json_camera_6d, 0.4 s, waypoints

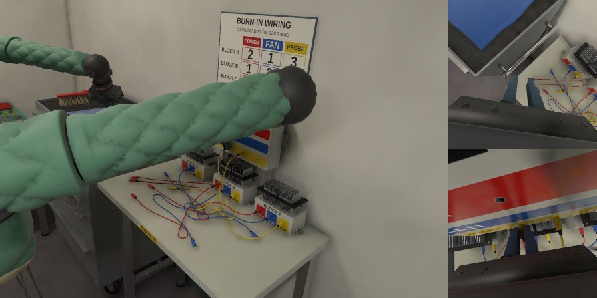R 12 -12 1233, 37 63 68, 68 32 -66, 11. L -439 -147 1272, 3 68 73, 97 14 -18, 20. Base. Camera 1476, 6 -92 -39
{"right": {"position": [0.012, -0.012, 1.233], "rotation": [0.635, -0.708, 0.310, 0.679, 0.321, -0.660], "gripper": 0.011}, "left": {"position": [-0.439, -0.147, 1.272], "rotation": [0.227, -0.719, 0.657, 0.973, 0.145, -0.178], "gripper": 0.020}, "base": [0.000, 0.000, 0.000]}

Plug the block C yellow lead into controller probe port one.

{"right": {"position": [0.012, -0.011, 1.233], "rotation": [0.629, -0.711, 0.314, 0.685, 0.318, -0.655], "gripper": 0.026}, "left": {"position": [-0.440, -0.147, 1.271], "rotation": [0.227, -0.719, 0.657, 0.973, 0.144, -0.179], "gripper": 0.020}, "base": [0.000, 0.000, 0.000]}
